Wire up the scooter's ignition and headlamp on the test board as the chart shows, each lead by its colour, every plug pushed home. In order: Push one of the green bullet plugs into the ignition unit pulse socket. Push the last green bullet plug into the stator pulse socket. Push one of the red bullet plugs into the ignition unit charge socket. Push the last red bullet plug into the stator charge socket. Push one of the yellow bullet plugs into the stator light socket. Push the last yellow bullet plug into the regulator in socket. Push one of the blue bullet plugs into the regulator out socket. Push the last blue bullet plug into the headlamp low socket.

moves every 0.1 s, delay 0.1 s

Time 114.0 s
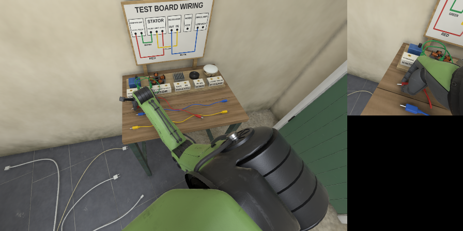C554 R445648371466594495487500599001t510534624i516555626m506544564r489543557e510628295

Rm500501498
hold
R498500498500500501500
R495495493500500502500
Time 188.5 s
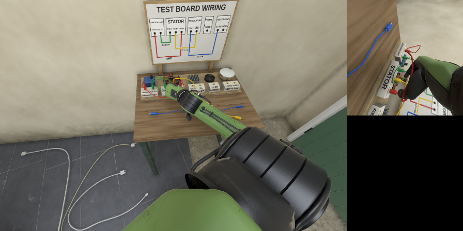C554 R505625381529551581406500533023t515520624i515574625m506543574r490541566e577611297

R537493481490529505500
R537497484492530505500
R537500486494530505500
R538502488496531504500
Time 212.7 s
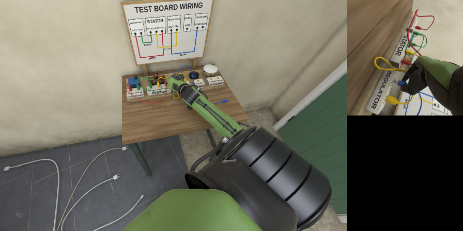C554 R503632406521533592403497523000t512535624i516556626m507544563r490543556e563618301

Rm500501499
hold
hold
R502504498
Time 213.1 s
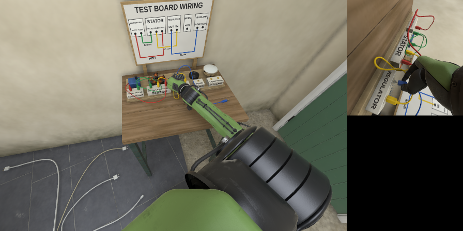C554 R503632406520533592403497523000t512537624i518557626m507545563r490543556e563618301

R502501498
R501500499
R500499499500501500500t504514496i501483494
R500499499t503509497i500488496r500501500
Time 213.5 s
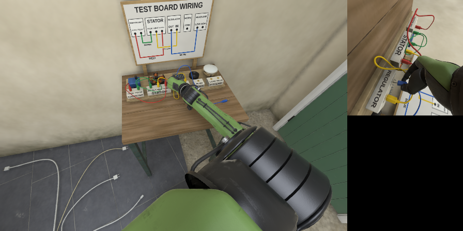C554 R503631406521533592403498524000t513536624i518557626m507545563r490543556e563618301

Rt503508498i500489497m500499501
R500502498r500500501
hold
Rt502510497m500500501
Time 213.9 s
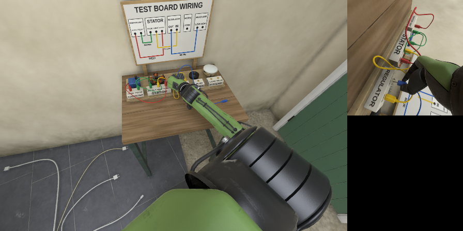C554 R503631407522533592403497524001t513534625i516556627m507545563r490543556e563617302

hold
hold
R499503498
R497503499
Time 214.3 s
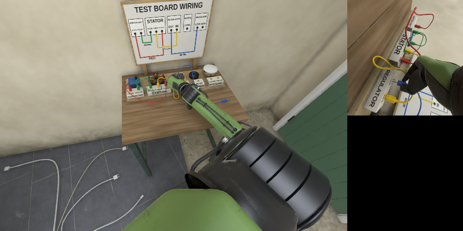C554 R503631407522533592403497524001t513534625i516556627m507545564r490543557e563618302

R497504499
R499504498
R500506498
R500508498
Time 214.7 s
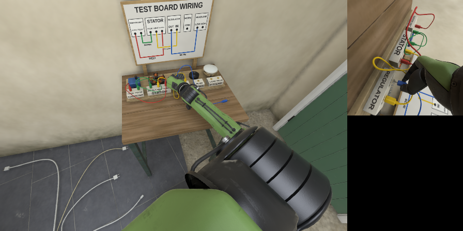C554 R503632407522533592403497524001t513534625i516556627m507545564r490543557e562618302

R500508498
Rt503511497i502488496
Rt503513496i502486495
Rt503511497i502488496
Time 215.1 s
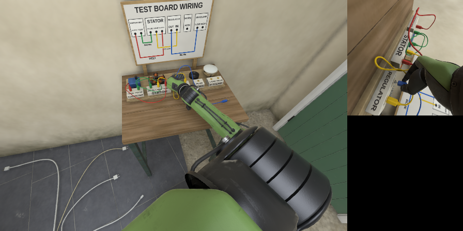C554 R503633407521533592403497523001t512535625i516556627m507545564r490543557e562619301

Rt503513497i502487496m500500499
Rt504514496i503485495
Rt504516495i503483493r500500499
R502504497500500500500t504518494i503480492
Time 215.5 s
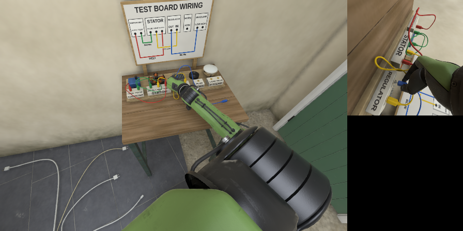C554 R503633407521533592403497523000t512535625i516556627m507545563r490543557e562619301

R503504497t504519494i503480492
R504504497
hold
hold
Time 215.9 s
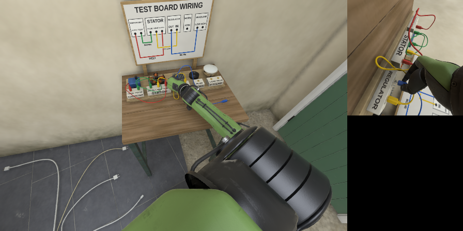C554 R503633407521533592403497523000t513536625i517557627m507545563r490543556e563618301

hold
R501505498501499500500t504526490i504472487
R501506498t505531486i505467483
R502508498i505466483
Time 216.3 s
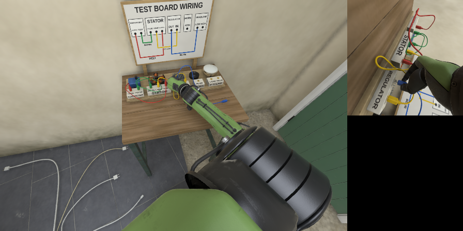C554 R503633407520532592403497522000t513536625i517557627m507545563r490543556e563618301

R502511498500499500500i506466483
R503514498
R505517498
R506517498499500499500
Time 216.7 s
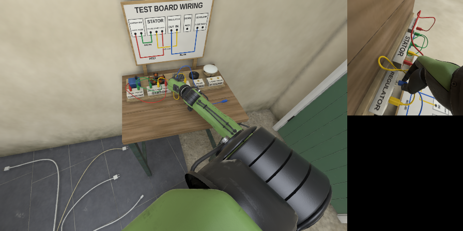C554 R504635407518532593402496520000t509538624i516557627m507545563r490543556e563618301

R506516498
R507515499
R507515499
R506515499498501499500
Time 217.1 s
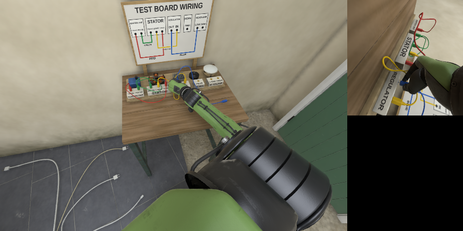C554 R504636407517531594402496519000t507539623i516558627m507545563r490543556e564618301

R504514500
R503513500
R502512500
R502510500
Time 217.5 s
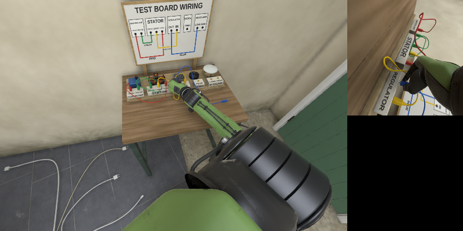C554 R504636407517531593402496519000t507538623i516558627m507545563r490543556e563619301

R502507500
hold
R502508499499501499500
R502508499
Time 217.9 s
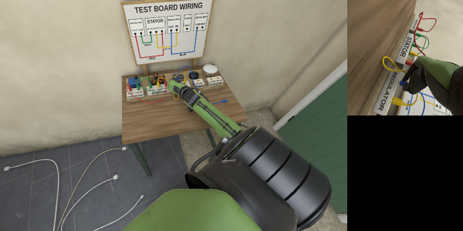C554 R503636407518532593402496520000t507538623i516557627m507545563r490543556e563619301

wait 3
Rt511530487
Rt510525490i506470486m500500501r500500501
Rt509509496i502489495m500498503r500499505
Rt508492500i500507499m500500506r500500507
Rt507488501i499515500m499499509r500498508
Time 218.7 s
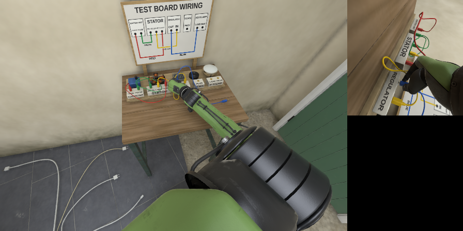C554 R504636407518532593402496520000t509536623i516557626m507544565r490542558e563619300

Rt505488501i499512499r500498506
Rm500500505
Rt501498500i500501499
Rt499500500m500500501
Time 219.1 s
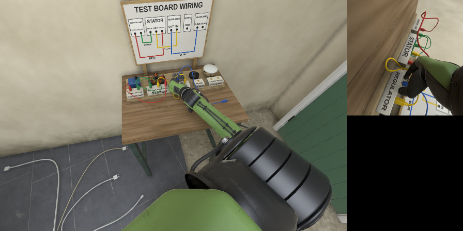C554 R504637407518532593402497520017t516524624i515569625m506543574r490540566e563619300

Rt499501500
Ri499499500
hold
R500501498
R500501499500501500500
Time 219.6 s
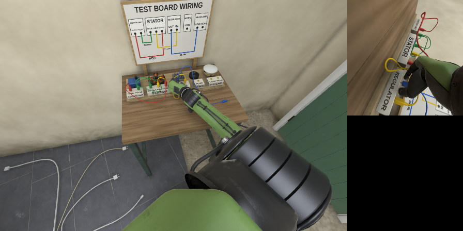C554 R504637406518532593402497521016t515525624i515568625m506543574r490540566e563619300

R500500499
R500499499500501499500
R499497499500502499500
R499496499499502498500
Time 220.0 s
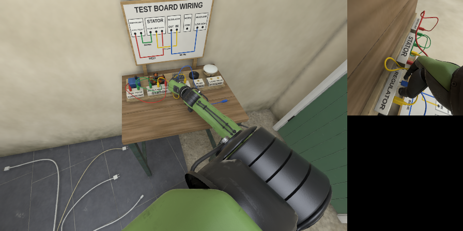C554 R504635407521533592403498522016t515525624i515568625m506543574r490540566e562619300

R499496498499502498500
R500497498
hold
hold
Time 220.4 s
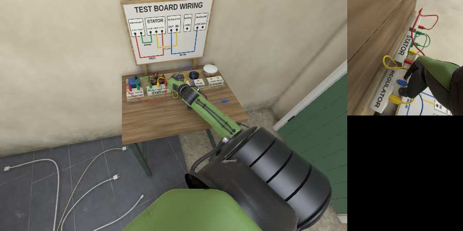C554 R504634407522533592403500524016t515525624i515568625m506543574r490540566e562618301

hold
Rt500505500i501495500
hold
Rt500505500
Rt500504500i500496500
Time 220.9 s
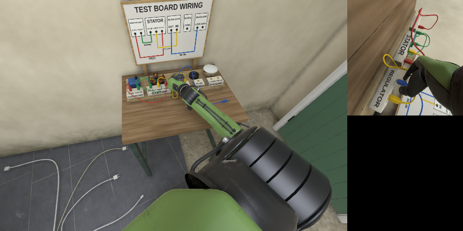C554 R504634407522533592403500524009t515530624i516564625m506543574r490540566e562618301

Rt500504500i500496500
Rt500504500i500496500
Rt500504500i500495500
Rt500504500i500496500
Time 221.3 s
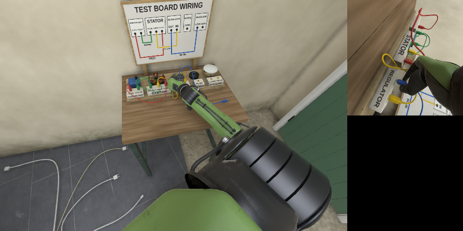C554 R504634407522533592403500524002t515534624i516560625m506543574r490540566e562618301

Rt500501500i500498500
Rt500506498i501494498m500500499
Rt501512496i502489496m500500497r500500497
Rt501515495i502486495
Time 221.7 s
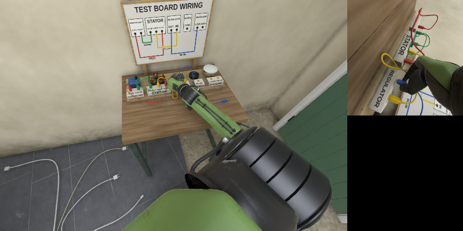C554 R504634407522533592403500524000t515535624i516558625m506543573r490540565e562618301

Rm500500497
Rm500500497r500500497
Rm500500497
Rm500500497r500500497
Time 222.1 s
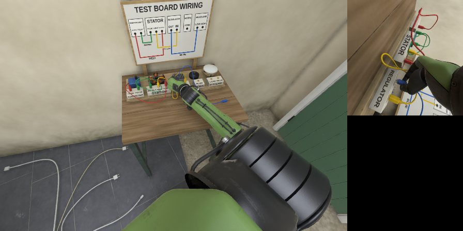C554 R504634407522533592403500524000t515536624i516557625m506544569r490540561e562618301

hold
Rt502518494i503483494m500500497r500501497
R501503498500501500500t503527489i505474488m500500497
R502503498t504530486i506471485m500500497
R502504498t504531486i506470485m500500497r500501498
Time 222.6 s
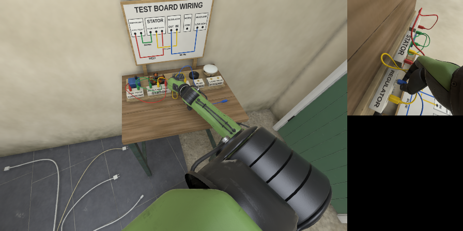C554 R504634407523533591403500524000t515537624i516557626m506544565r490541558e562618301

R502507498500500500500m500501498
R503511498r500501499
R504515498500499500500
R505517498
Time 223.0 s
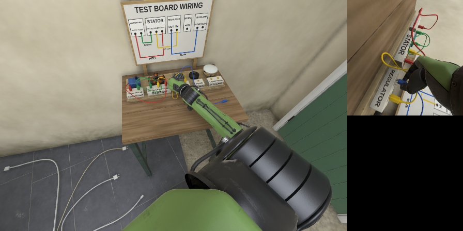C554 R504634407521532592403499523000t514538624i516558626m506545563r490542556e563618301

R506517498
R506514498t506530486i507468484m500500499r500501499
R507513498
R505513499
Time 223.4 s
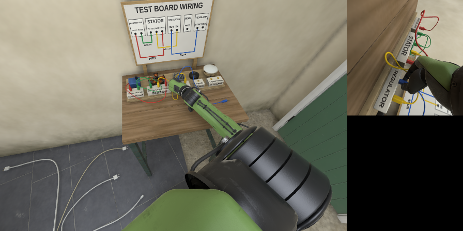C554 R505636407520532592402499522000t512539624i515559626m506545563r490543556e564618301

R503512499
R502512500
R501510500
R501507499
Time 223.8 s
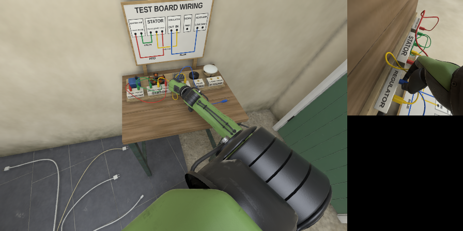C554 R504636408520532592402499522000t512539624i515559626m506545563r490543555e562619301

R501505499
R502505499499501499500
hold
hold
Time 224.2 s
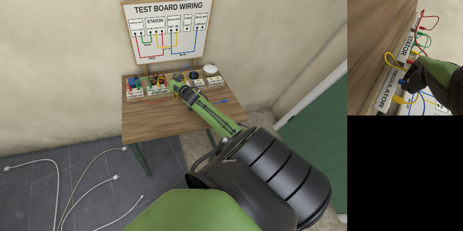C554 R505636407521533592403499523000t513539624i516559626m506545563r490543555e563619301

Rt506528487
R501505499t504517493i504479491m500500502r500499503
Rt503495500i501500498m500499504r500499505
Rt502482501i500513499m500499510r501497508
Rt502481500i499515499m500499506r500500506
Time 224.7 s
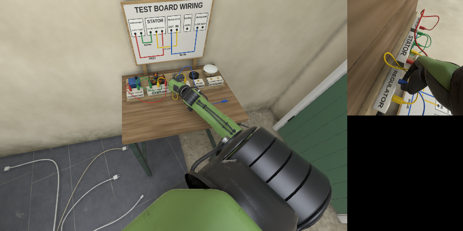C554 R505636407522533592403500523004t515534624i516562625m507544567r490542560e562619301

Ri498516500r500499505
Rt500494500i499506500m500500502r500499503
Rt500499500m500500504r500499502
R500502498t500501500
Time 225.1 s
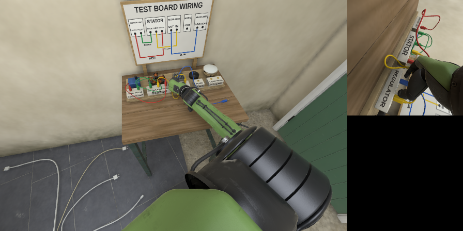C554 R505636407522533592403500523025t515519624i515574625m507543573r490540566e562619301

Rt500501500
R500501498i500499500
hold
R500500496i500499501
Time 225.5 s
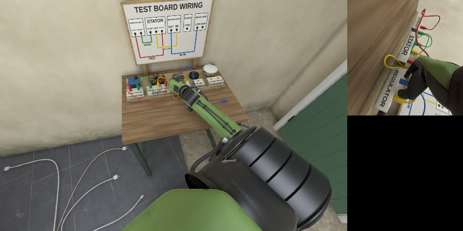C554 R505636407522533592403500523023t515520624i515573625m507543574r490540566e562618301

R500495491
R502489484499500501500
R509480474497500500500
R518475468494503499500
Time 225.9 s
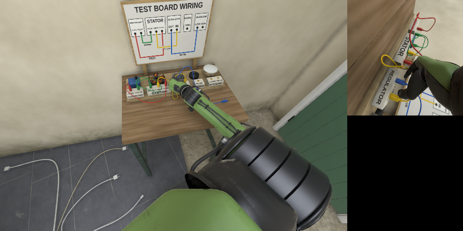C554 R506631401522535591403500523023t515520624i515573626m507543574r490540566e569615300

R531475467490511500500i500500499
R542480470487521501500
R549488475488528502500
R552495480492531502500
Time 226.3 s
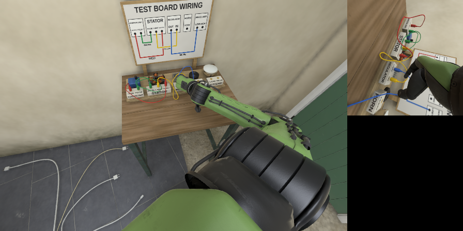C554 R522622390542549577411504545023t515520624i515573625m507544575r490540566e586596305

R554502485495532502500
R555509488497532502500
R556516490499532502500
R555522493501531502500
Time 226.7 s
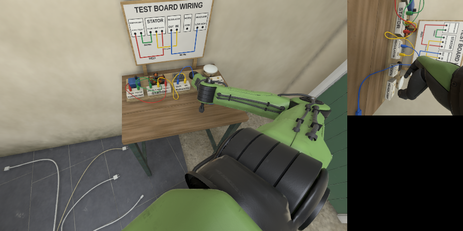C554 R549623384570555546443504582023t515520624i515573625m507544575r490540566e592580309

R549528495501528503500
R541532497501523505500
R529534499501516506500
R518532500500509506500
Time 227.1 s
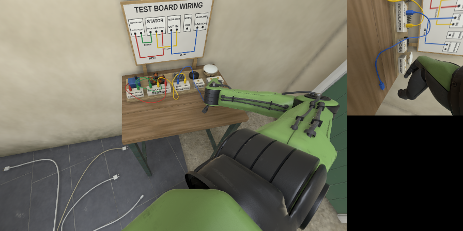C554 R565632382576559527466501594023t515520624i515573625m507544575r490540566e594580307

R507529500499504505500
R501523500499502504500
R498515500
R496510500
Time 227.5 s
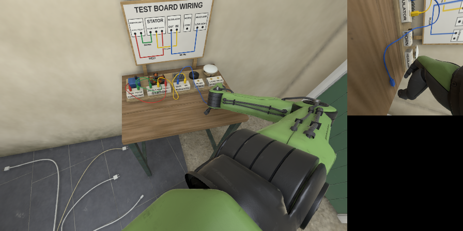C554 R568639382573564523471500596023t515520624i515573625m507544575r490540566e594583304

hold
hold
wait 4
R495508501500500500500
R494509502
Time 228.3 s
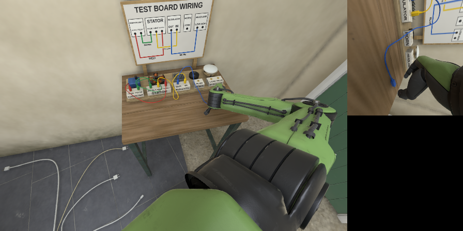C554 R567639382573564523470500595023t515520624i515573625m507544575r490540566e594584304

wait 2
R496507500
hold
R496507500500500500500t500501500
R499515501500500502500t500505500i500496500
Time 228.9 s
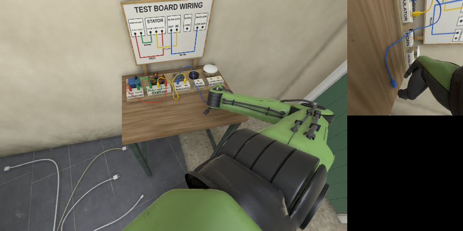C554 R567640382573564522470501595023t515520624i515573625m507544575r490540566e593585304

R502526502500499505500
R504530502499499505500t500504500
R502526501499499504500t500504500i500496500
R500518500t500504500i500496500
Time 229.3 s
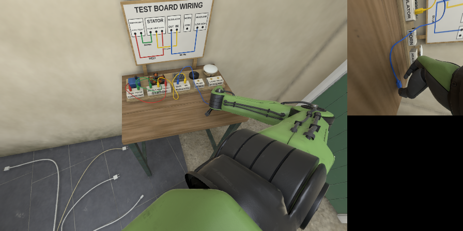C554 R569647383569569522469500595017t515525624i515570625m507544575r490540566e593587302

R498512499500500501500
Rt501504500i500496500
Rt501504500i500495500
Rt501505500
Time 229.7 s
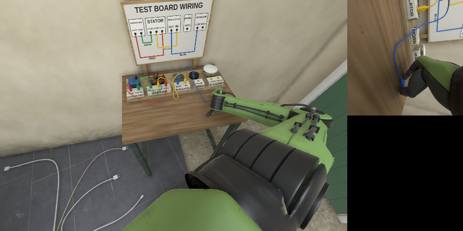C554 R569648383568570522469500595013t514528624i515568626m507544575r490540566e594588302

Rt501505500i501494500
Rt501505500i501493500
Rt501505500i501492500
Rt500505500i501491499
